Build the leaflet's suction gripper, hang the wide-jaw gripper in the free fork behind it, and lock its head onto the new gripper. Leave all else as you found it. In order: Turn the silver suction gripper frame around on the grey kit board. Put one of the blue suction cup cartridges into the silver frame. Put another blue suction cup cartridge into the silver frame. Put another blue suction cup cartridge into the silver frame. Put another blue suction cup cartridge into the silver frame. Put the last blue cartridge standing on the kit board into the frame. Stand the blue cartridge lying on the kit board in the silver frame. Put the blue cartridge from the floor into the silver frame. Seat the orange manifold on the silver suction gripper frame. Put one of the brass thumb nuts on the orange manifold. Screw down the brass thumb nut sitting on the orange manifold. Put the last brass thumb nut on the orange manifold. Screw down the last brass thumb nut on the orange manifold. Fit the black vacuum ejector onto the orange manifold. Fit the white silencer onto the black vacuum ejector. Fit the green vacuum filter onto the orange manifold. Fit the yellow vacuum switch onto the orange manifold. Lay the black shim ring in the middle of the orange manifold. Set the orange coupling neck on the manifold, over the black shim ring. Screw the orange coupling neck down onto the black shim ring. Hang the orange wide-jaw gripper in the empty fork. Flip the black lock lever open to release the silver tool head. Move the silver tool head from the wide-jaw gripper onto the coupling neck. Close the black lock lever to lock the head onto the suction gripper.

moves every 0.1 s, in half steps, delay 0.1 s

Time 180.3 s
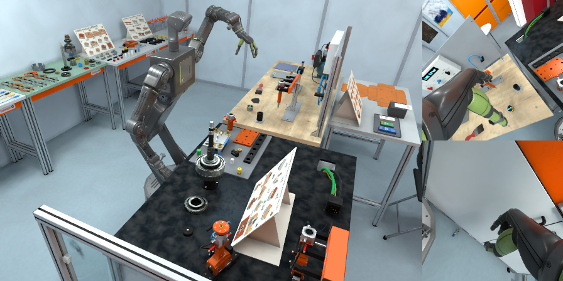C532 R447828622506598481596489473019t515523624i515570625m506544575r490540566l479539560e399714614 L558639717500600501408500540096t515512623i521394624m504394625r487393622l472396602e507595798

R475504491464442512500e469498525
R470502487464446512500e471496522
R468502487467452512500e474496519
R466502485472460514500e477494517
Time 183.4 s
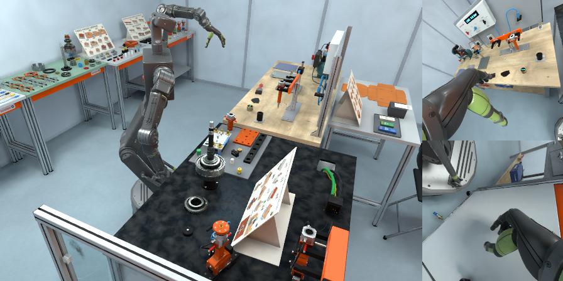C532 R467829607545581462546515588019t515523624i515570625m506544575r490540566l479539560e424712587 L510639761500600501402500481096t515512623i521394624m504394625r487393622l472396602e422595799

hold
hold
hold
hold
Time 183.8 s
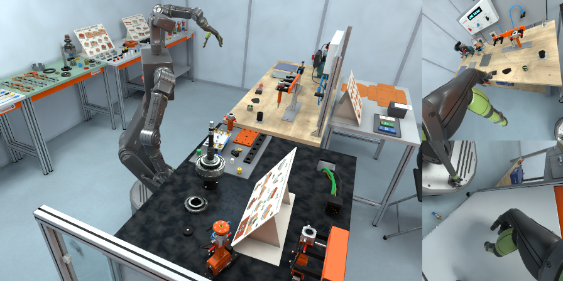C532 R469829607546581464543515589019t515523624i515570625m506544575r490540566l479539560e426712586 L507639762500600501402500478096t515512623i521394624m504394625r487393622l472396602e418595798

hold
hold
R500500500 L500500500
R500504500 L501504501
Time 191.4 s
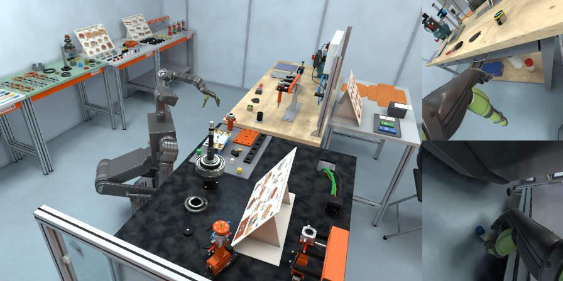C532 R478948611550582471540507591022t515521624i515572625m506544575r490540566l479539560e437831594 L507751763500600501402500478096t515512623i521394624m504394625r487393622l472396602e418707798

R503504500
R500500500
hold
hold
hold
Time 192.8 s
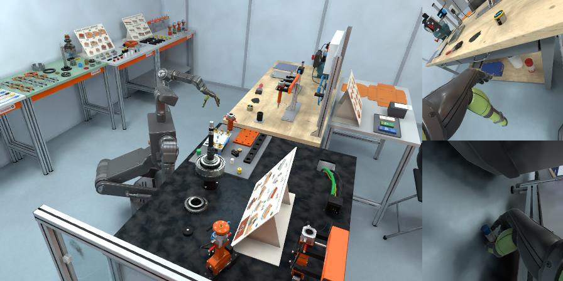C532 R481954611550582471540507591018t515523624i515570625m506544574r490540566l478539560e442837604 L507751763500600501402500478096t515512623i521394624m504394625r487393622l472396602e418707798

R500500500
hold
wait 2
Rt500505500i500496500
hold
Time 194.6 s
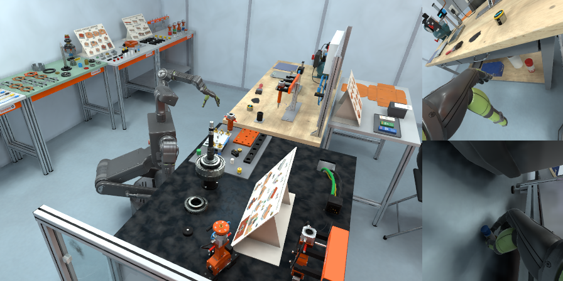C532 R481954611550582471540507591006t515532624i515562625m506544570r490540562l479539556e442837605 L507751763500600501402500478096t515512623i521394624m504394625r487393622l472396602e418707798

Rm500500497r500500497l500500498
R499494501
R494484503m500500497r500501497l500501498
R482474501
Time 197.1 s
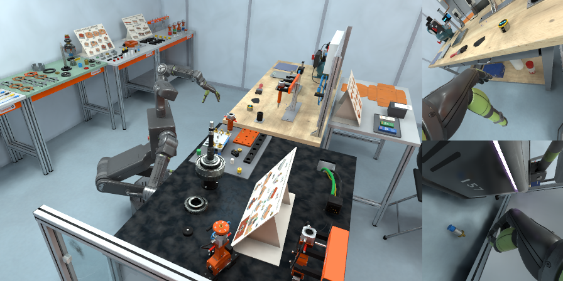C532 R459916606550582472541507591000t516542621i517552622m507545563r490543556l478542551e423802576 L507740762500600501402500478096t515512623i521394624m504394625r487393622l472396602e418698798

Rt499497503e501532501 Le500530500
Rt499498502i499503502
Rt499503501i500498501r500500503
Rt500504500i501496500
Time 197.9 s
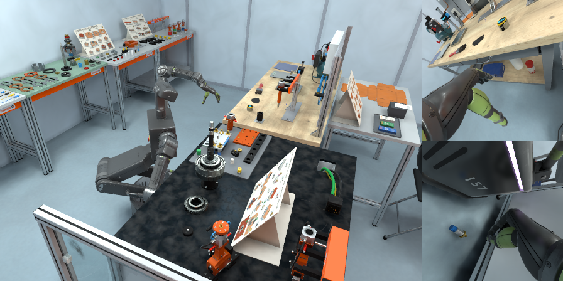C532 R459921606550582472541507591000t515542625i517553626m507544574r490540566l479539559e423805576 L507745763500600501402500478096t515512623i521394624m504394625r487393622l472396602e418700798

R500530500t500505499i500496499m500500497r500500497e500532497 L501532501e499534499
R500518500m500500497r500500497l500500497e500520500 L503518500e499520499
Rm500500497
Rt501504498r500501498l500501499 L501500501
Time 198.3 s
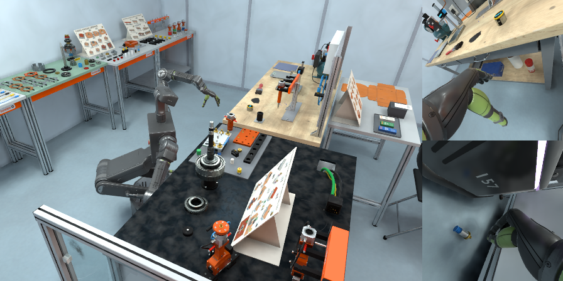C532 R459926606550582472541506591000t515543625i516554626m507544570r490540562l479539556e423811576 L507750762500600501402500478096t515512623i521394624m504394625r487393622l472396602e418707798

Ri501495498
Rl500501500
Ri501496499
R501508499500498503500t500501499i500499499m500500501
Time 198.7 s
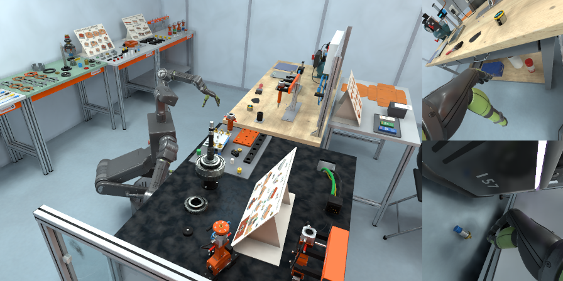C532 R459926606550582472541507591000t515542624i517553625m507544568r490541561l479540555e423811576 L507750763500600501402500478096t515512623i521394624m504394625r487393622l472396602e418707798

R503524497501496507500t500491501i499508501m500500503r500500502l500500502
R504536496501494510500t500481500i499517500m499500505l501499504
R503542494500492511500t500480500i499518500m500500502
R504544493501492513500m500500502r500500502l500499503
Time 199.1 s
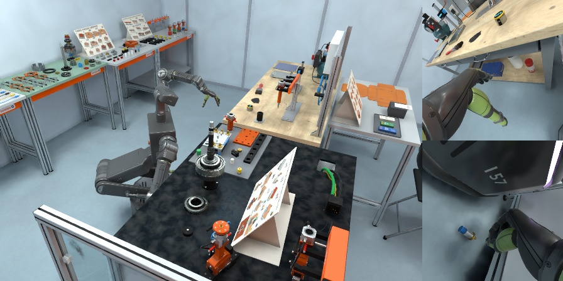C532 R460932605547585474537508593009t515530625i516564626m506544572r490541563l479540558e426814577 L507750763500600501402500478096t515512623i521394624m504394625r487393622l472396602e418707798

R504544493501492513500t500494500m500500502
R506542494500492511500r500500502
R504538496500494511500
R506534494500496508500t501501500r500499501
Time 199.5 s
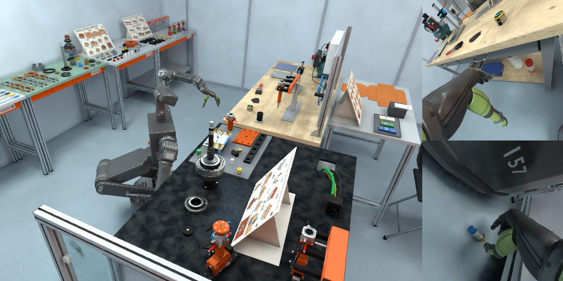C532 R460942604541588477530510595023t515520624i515573625m506544574r490541565l478539560e433821581 L507750763500600501402500478096t515512623i521394624m504394625r487393622l472396602e418707798

R506528494500498503500r500499501
R506526497t500501500
R506524497
R504516499
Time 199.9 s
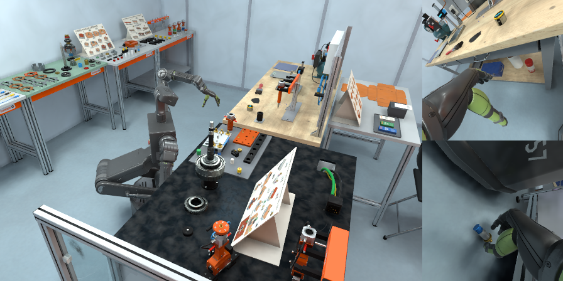C532 R461948603539589478529510595022t515521624i515573625m506544574r490540566l478539560e437826587 L507750763500600501402500478096t515512623i521394624m504394625r487393622l472396602e418707798

R503506500
hold
hold
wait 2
R499506499
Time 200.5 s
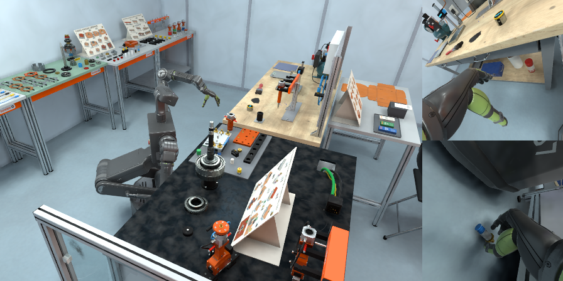C532 R462950603539589478529510595022t515521624i515573625m506544574r490540566l478539560e438829590 L507750763500600501402500478096t515512623i521394624m504394625r487393622l472396602e418707798

R497514500503498500500
R500518503
R500516503
hold
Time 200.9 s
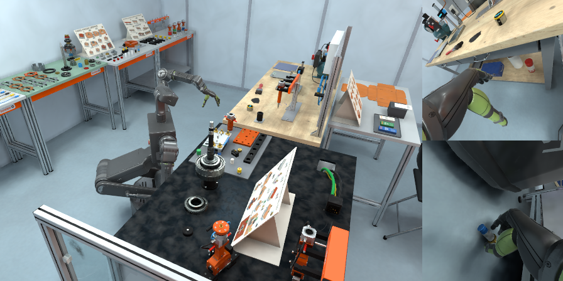C532 R462953603540590480528509596022t515521624i515573625m506544574r490540566l478539560e439832595 L507750763500600501402500478096t515512623i521394624m504394625r487393622l472396602e418707798

R500502500
hold
hold
hold
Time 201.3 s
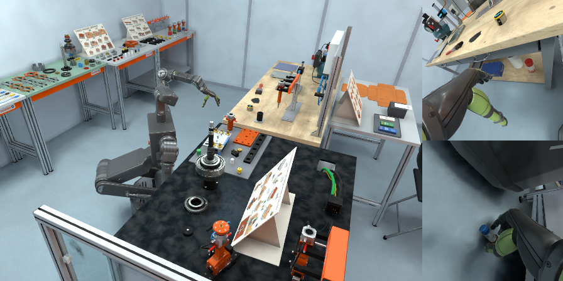C532 R462954604540590480528509596022t515521624i515573625m506544574r490540566l478539560e439834597 L507750763500600501402500478096t515512623i521394624m504394625r487393622l472396602e418707798

R499500499
R499504499
R500504500
R501504501
R500498500
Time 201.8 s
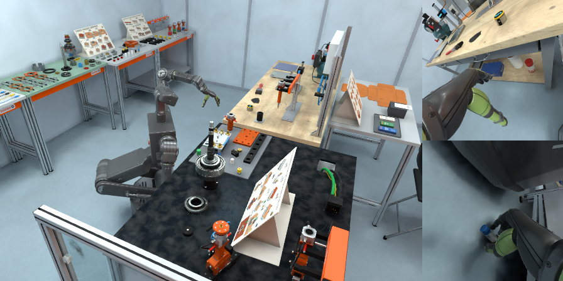C532 R461955604540590480528509596022t515521624i515573625m506544574r490540566l478539560e439834599 L507750763500600501402500478096t515512623i521394624m504394625r487393622l472396602e418707798

hold
hold
hold
hold
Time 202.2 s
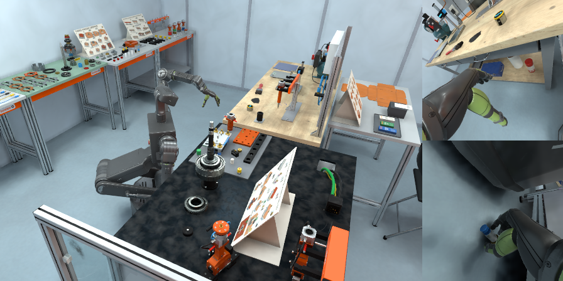C532 R461955604540590480528509596022t515521624i515573625m506544574r490540566l478539560e439834599 L507750763500600501402500478096t515512623i521394624m504394625r487393622l472396602e418707798

hold
Rt500505500i500495500
hold
Ri500495500
Rt500504500i500495500
Rt500504500i500495500
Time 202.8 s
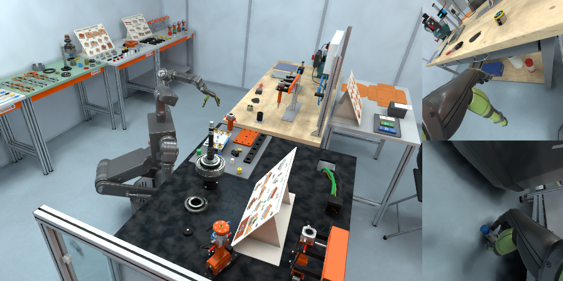C532 R461955604540590480528509596015t515526624i515568625m506544574r490540566l478539560e439834599 L507750763500600501402500478096t515512623i521394624m504394625r487393622l472396602e418707798

Rt500504500i500495500
Rt500504500i500495500
Rt500504500i500494500
Rt500504499i500495498l501500499
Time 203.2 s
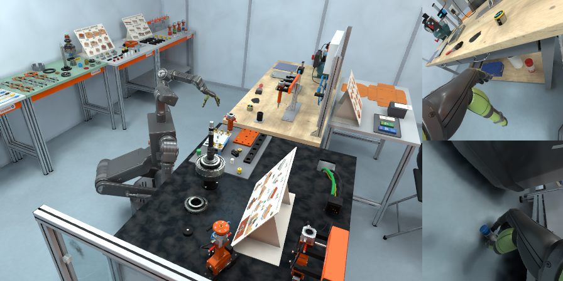C532 R461955604540590480528509596009t515530625i515563626m506544574r490540566l478539560e439834598 L507750763500600501402500478096t515512623i521394624m504394625r487393622l472396602e418707798

Rt501510497i502489496m500500497r500500498l501500497
Rt502517494i503484493r500500497
Rm500500497l501500497
Rt501518495i502484495m500500497r500500497l501500497
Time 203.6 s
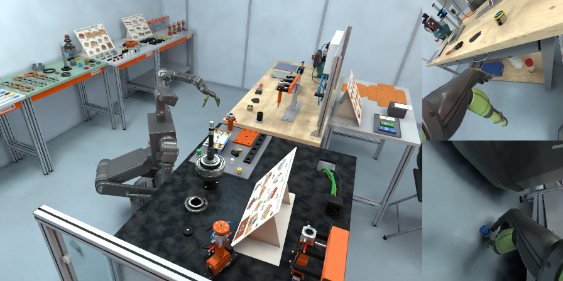C532 R461955604540590480528509596007t515531624i516561625m506544572r490540564l479539557e439834598 L507750763500600501402500478096t515512623i521394624m504394625r487393622l472396602e418707798

Rt501517495m500500497r500500497
Rm500500497r500500497l500500498
Rm500500497r500500497l500500498
hold
R500496500m500500497r499501498l500501498
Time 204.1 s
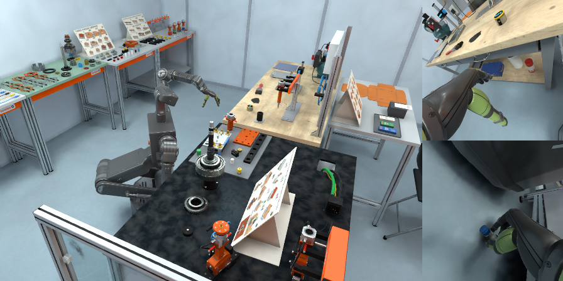C532 R461955604540590480528509596007t515531624i515561625m506544568r491540560l479539554e439834599 L507750763500600501402500478096t515512623i521394624m504394625r487393622l472396602e418707798

R499486499
R494474500m500500497r500501498
R489466506
R483462508m500501498r500501499l500501499
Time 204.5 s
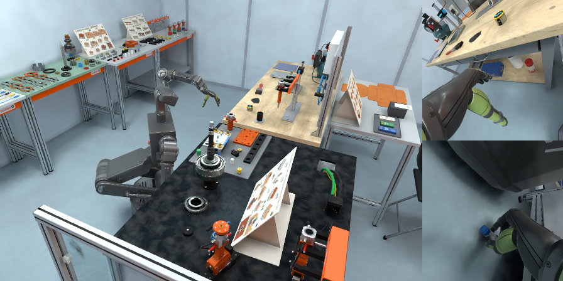C532 R461953603540590480528509595007t515531624i515561625m507544565r490540558l479540552e438831593 L507750763500600501402500478096t515512623i521394624m504394625r487393622l472396602e418707798

R483462508
R486470508
R493484504r499502499l500501499
hold
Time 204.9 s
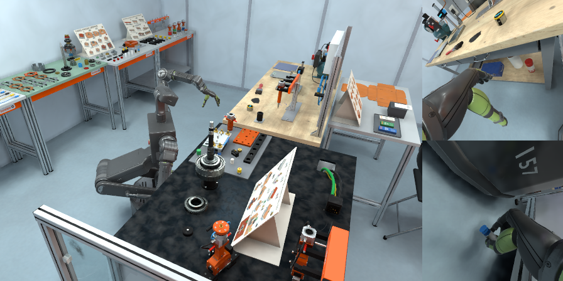C532 R458945605540590479528510595007t515531624i515561625m507545563r490541557l478541551e434824584 L507750763500600501402500478096t515512623i521394624m504394625r487393622l472396602e418707798

hold
hold
hold
R500496500 L501496501
R500484500e503486500 L501486501e499486501
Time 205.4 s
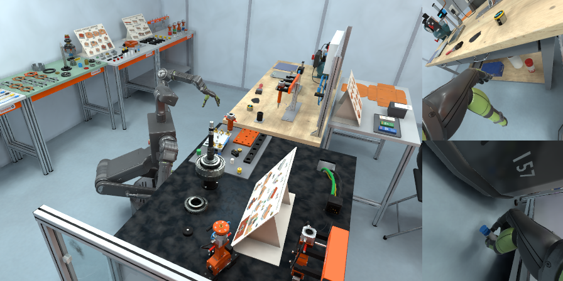C532 R457944605540589480528509596007t515531624i515561625m507545563r490543556l478542550e433823584 L507750763500600501402500478096t515512623i521394624m504394625r487393622l472396602e418707798

R499466499e504468501 L501468501e499468501
R500454500500498500500e501456501 L503456500e500456500
R500454500e500456500 L503456500e499454499
R500460500e500460503 L501462501e497458500
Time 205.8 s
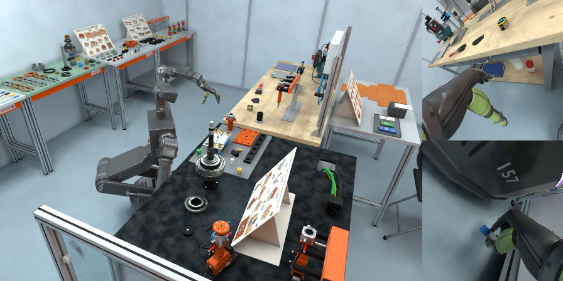C532 R457937605540590480527509596007t515531624i515561625m507545563r490543556l478542550e434817583 L507743763500600501402500478096t515512623i521394624m504394625r487393622l472396602e418701798

R500472500e500474503 L501474501e499472501
hold
hold
hold
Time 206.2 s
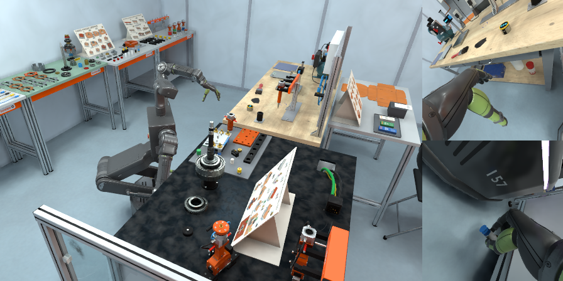C532 R457933605540590480527509596007t515531624i515561625m507545563r490543556l478542550e434811584 L507739763500600501402500478096t515512623i521394624m504394625r487393622l472396602e418695798

hold
L501498501
L501498501
R500494500 L501494501
R500486500e500488500 L501488501e497488500
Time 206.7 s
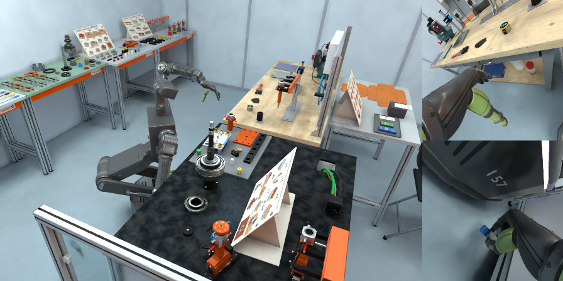C532 R457932605540590480527509596007t515531624i515561625m507545563r490543556l478542550e434811584 L507738763500600501402500478096t515512623i521394624m504394625r487393622l472396602e418695798

R501480499e500480503 L501482501e499478501
R500474500e501476504 L503476500e499472501
R501468501e501470501 L501470501e500470500
R501460501e500462500 L501462501e499462501
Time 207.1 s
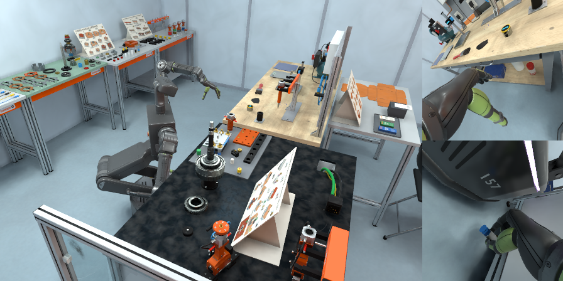C532 R457928605540590480527509596007t515531624i515561625m507545563r490543556l478542550e434807584 L507734763500600501402500478096t515512623i521394624m504394625r487393622l472396602e418691798

R500456500e500458500 L501456501e497458500
R500450500e499454496 L501452501e499456499
R500446500e496448490 L501448501e499456499
R500448500e497450491 L503450500e499456499
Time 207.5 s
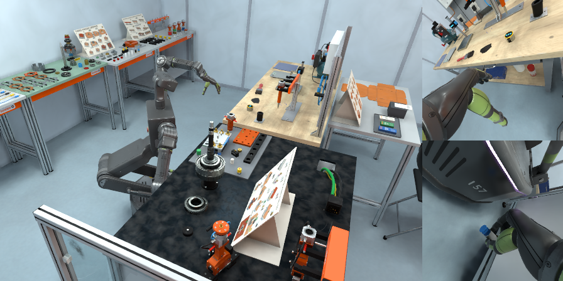C532 R457918605540590480527509596007t515531624i515561625m507545563r490543556l478542550e434798583 L507724763500600501402500478096t515512623i521394624m504394625r487393622l472396602e418682798

R501454501e499456496 L503454500e499458499
R500460500e501462501 L501460501e500460500
R500460500e500462503 L501462501e499460501
R500458500e500460503 L501460501e499458501
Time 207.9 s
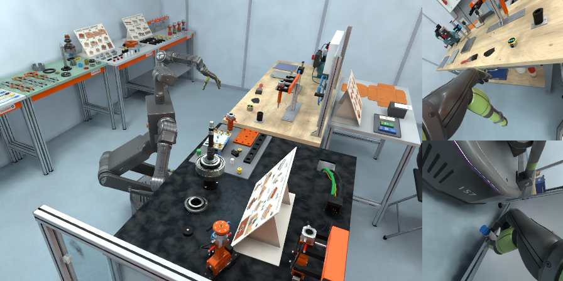C532 R457908605540590480527509596007t515531624i515561625m507545563r490543556l478542550e433788582 L507714763500600501402500478096t515512623i521394624m504394625r487393622l472396602e418673798

R500456500e500458500 L501458501e500456500
R501456501e500458500 L501456501e499458499
R501458501e500460500 L501458501e500460500
R500456500e499458499 L501458501e500458500
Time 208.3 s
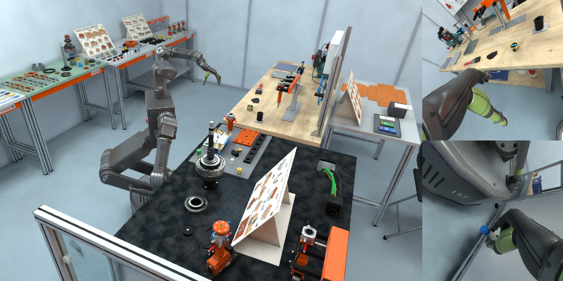C532 R457900605540590480527509596007t515531624i515561625m507545563r490543556l478542550e433779582 L507706763500600501402500478096t515512623i521394624m504394625r487393622l472396602e418664798

R500458500e500458500 L503460500e500458500
R500458500e500460503 L503460500e500458500
R500456500e500458500 L501458501e500458500
R500456500e500458500 L501458501e499458501
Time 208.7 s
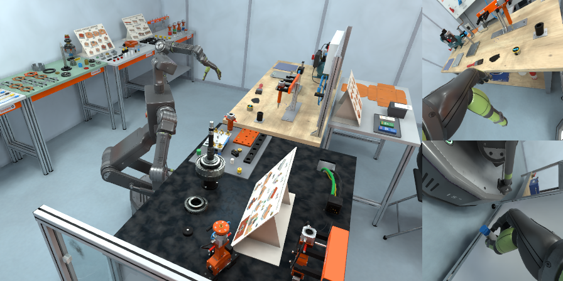C532 R457890605540590480527509596007t515531624i515561625m507545563r490543556l478542550e433770582 L507696762500600501402500478096t515512623i521394624m504394625r487393622l472396602e418655798

R500456500e499456499 L501456501e499458499
R501456501e499458499 L501458501e500458500
R500458500e500460500 L503458503e500458500
R500460500e501460501 L503460503e500460500
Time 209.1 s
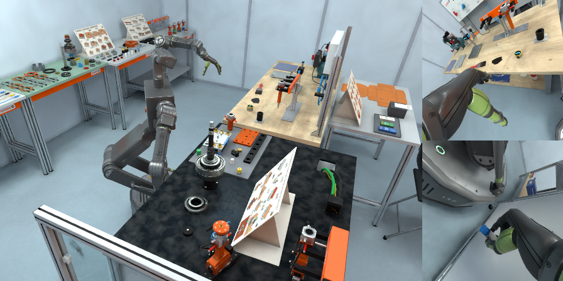C532 R457881605540590480527509596007t515531624i515561625m507545563r490543556l478542550e433761582 L507687762500600501402500478096t515512623i521394624m504394625r487393622l472396602e418646798

R501460501e501462501 L501460501e500460500
R501456501e499458499 L501458501e500458500
R500456500e499458499 L503458500e500458500
R500458500e500460500 L503460500e500460500
